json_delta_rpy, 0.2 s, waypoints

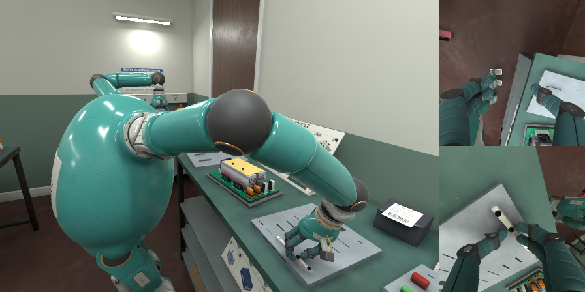R 297 -530 38, 0 35 -94, -78 59 22, 15, tips 0 -17 146, 12 16 147, -12 15 147. L 267 405 219, -1 0 -100, 100 0 -1, 62, tips 0 41 146, 12 -38 146, -12 -38 146. Base. Camera -145 -787 482, 54 78 -31, 83 -56 2

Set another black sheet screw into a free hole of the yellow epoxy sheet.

{"right": {"position": {"x": -0.5, "y": 0.0, "z": -0.4}, "rotation": {"roll": -0.1, "pitch": 0.0, "yaw": 0.0}, "grip": 0.11, "thumb": {"thumb_x": 0.0, "thumb_y": 2.9, "thumb_z": 0.1}, "index": {"index_x": 0.0, "index_y": -2.9, "index_z": 0.0}, "middle": {"middle_x": 0.0, "middle_y": -0.2, "middle_z": 0.0}}, "left": {"position": {"x": 0.0, "y": 0.0, "z": -0.1}, "thumb": {"thumb_x": 0.0, "thumb_y": -0.6, "thumb_z": 0.0}, "index": {"index_x": 0.0, "index_y": -0.4, "index_z": 0.0}, "middle": {"middle_x": 0.0, "middle_y": -0.6, "middle_z": 0.0}}, "base": {"forward": 0.0, "left": 0.1, "turn_left": 0.0}}
